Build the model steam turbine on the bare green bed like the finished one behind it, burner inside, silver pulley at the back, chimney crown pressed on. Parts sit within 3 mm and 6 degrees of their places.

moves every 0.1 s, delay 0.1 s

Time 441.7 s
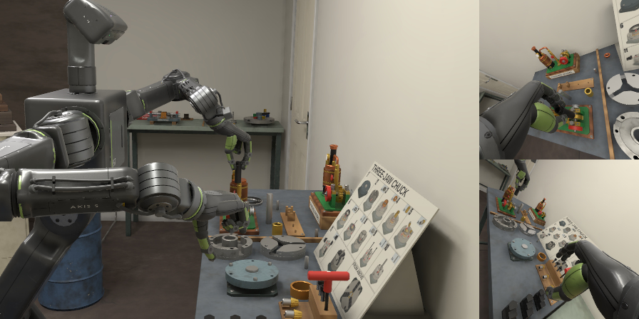C513 R493594475528591531560459569066t515506624i524587625m507587625r490540566l479539559e394560426 L499591624501600501414502449011t516467624i523439625m507441626r490457556l478458551e450539680

L503476549
L503476549
L502478549
L502483550
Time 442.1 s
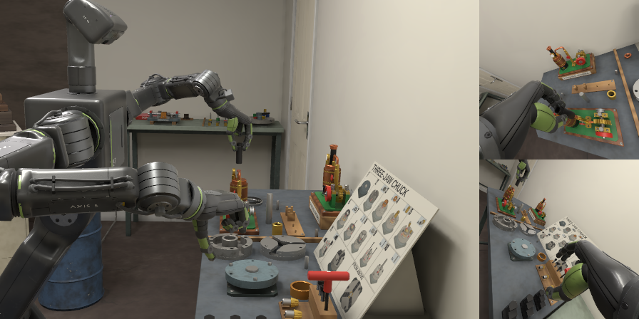C513 R493594475528591530560459569066t515506624i524587625m507587625r490540566l479539559e394560426 L500581645501600501414501448011t516467624i523439625m507441626r490457556l478458551e431545689

L502497544
L501517531
L500530516
L500531506
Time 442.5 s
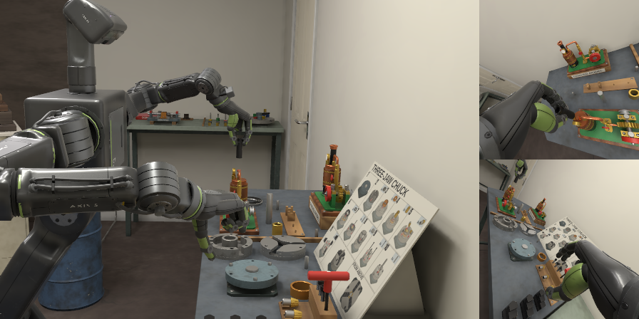C513 R493594475528591530560459569066t515506624i524587625m507587625r490540566l479539559e394560426 L501584661501600501414501448011t516467624i523439625m507441626r490457556l478458551e419551692

L500524500
L500516499
L500508499500500499500
hold
